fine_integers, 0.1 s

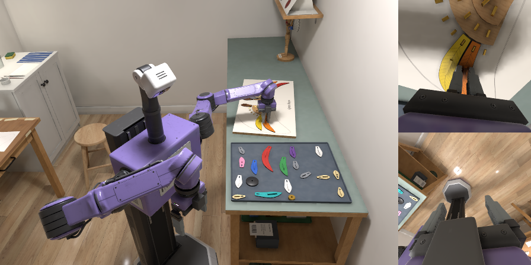R 376 -196 1151, 0 0 -100, 0 -100 0, 94. L 142 730 882, 0 0 -100, 78 63 0, 16. Base. Camera 791 -614 1893, -52 61 -59, 79 61 -6
37609,-19606,115119,-31404,-27,-14,9400,14169,73043,88231,-13582,-28288,-20,1557,0,0,0

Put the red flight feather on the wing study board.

37607,-19608,115118,-31398,-29,-12,9400,14174,73058,89811,-13588,-28287,-18,1557,-5,0,-1
